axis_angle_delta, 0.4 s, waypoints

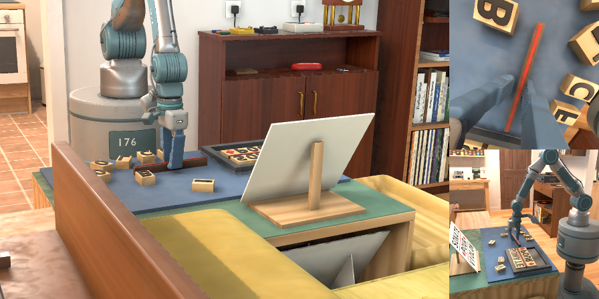R 510 29 26, 0 1 -100, -98 -17 0, 20. Base. Camera 2029 -358 515, -91 32 -28, 33 94 2

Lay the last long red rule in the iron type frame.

position: 0.0 0.0 0.0; gripper: 0.7
base: 0.0 0.0 0.0
